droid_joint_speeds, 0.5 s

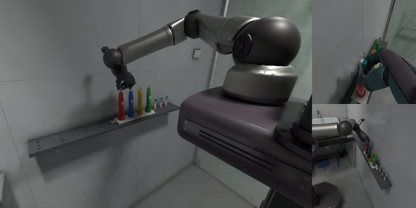R joints 31 77 67 98 55 -91 -10, 644 -3 202, 57 0 -82, 6 -100 4, 10, tips 15 33 125, 24 58 126, 7 57 125, -10 43 56, -22 42 51. Torso joints 929. Base. Camera -24 394 415, 66 -66 -37, -69 -72 6

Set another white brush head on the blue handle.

[0.18, -0.06, -0.02, 0.28, -0.02, 0.00, 0.11, 0.73, 0.000, -0.010, 0.000, 0.000, 0.016, -0.002, -0.001, 0.016, 0.000, 0.000, -0.006, 0.013, 0.000, -0.003, 0.009, 0.000, 0.000, 0.000, 0.000]
